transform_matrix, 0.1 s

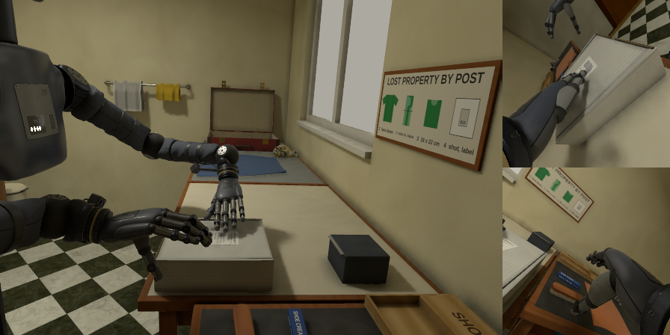R 468 -214 147, 67 1 -74, 74 2 67, 96, tips 15 -12 123, 21 105 124, 4 106 125, -13 106 122, -28 102 103. L 543 115 60, 16 -16 -97, 8 99 -15, 30, tips 56 -104 74, 27 -143 97, 4 -154 102, -17 -144 98, -39 -121 88. Base. Camera 556 -754 442, 5 97 -23, 100 -4 5
right matrix: -0.020 0.744 0.668 0.468 1.000 0.020 0.007 -0.214 -0.008 0.668 -0.744 0.147; gripper: 0.096; thumb: 0.015 -0.012 0.123; index: 0.021 0.105 0.124; middle: 0.004 0.106 0.125; ring: -0.013 0.106 0.122; little: -0.028 0.102 0.103
left matrix: -0.984 0.082 0.159 0.543 0.057 0.986 -0.157 0.115 -0.170 -0.145 -0.975 0.060; gripper: 0.030; thumb: 0.056 -0.104 0.074; index: 0.027 -0.143 0.097; middle: 0.004 -0.154 0.102; ring: -0.017 -0.144 0.098; little: -0.039 -0.121 0.088
base: 0.000 0.000 0.000

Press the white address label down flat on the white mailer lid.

right matrix: -0.019 0.743 0.669 0.468 1.000 0.020 0.005 -0.215 -0.010 0.668 -0.744 0.147; thumb: 0.015 -0.013 0.123; index: 0.021 0.106 0.124; little: -0.028 0.104 0.102
left matrix: -0.984 0.082 0.159 0.543 0.057 0.986 -0.157 0.115 -0.170 -0.146 -0.975 0.060; gripper: 0.029; middle: 0.004 -0.153 0.102; ring: -0.018 -0.144 0.098; little: -0.040 -0.122 0.085
base: 0.000 0.000 0.001
